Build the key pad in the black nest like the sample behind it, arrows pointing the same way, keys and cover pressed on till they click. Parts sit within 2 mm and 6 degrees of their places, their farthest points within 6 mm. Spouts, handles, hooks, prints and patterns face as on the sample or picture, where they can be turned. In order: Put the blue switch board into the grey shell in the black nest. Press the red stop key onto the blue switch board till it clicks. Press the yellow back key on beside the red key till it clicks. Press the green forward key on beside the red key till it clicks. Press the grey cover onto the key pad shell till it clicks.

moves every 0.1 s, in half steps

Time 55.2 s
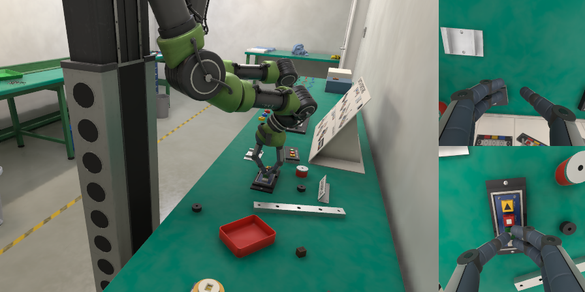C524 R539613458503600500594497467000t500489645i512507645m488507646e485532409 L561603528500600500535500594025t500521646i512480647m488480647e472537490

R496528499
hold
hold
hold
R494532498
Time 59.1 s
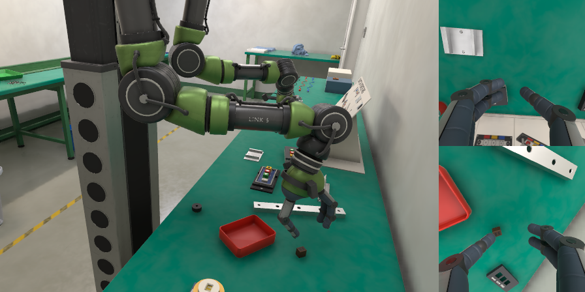C524 R551607384529596502592472528052t500465646i512534647m488534646e466538390 L561603528500600500535500594025t500521646i512480647m488480647e472537490

R525498358485470514500
R522500358486470517500
R524500359488470516500
R524504362490470518500
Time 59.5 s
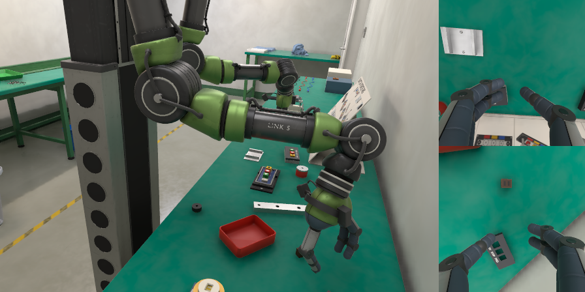C524 R556608358520598499586483547052t500465646i512534647m488534646e476536386 L561603528500600500535500594025t500521646i512480647m488480647e472537490

R521518381494470519500
R517536404499474520500
R512546437503480521500
R509544465505484522500
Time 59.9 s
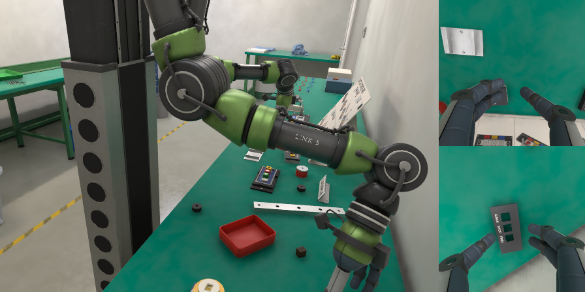C524 R558611342511599500580491559052t500465646i512534647m488534646e489532379 L561603528500600500535500594025t500521646i512480647m488480647e472537489

R505530485504490517500
hold
hold
hold
